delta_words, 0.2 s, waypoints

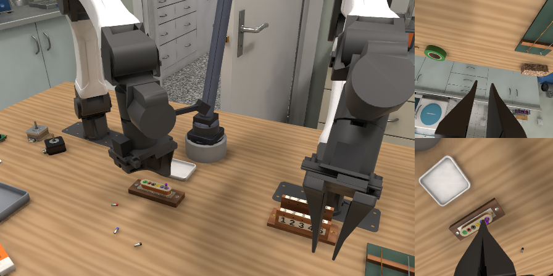R -78 396 559, 5 100 2, 69 -2 -72, 0. L 147 329 305, -32 75 -58, 88 0 -47, 21. Camera 457, 0 50 87, 100 0 0

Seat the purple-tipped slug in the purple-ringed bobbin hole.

R left 1 down 2 near 6 tipnear 2 cw 1 tipleft 1
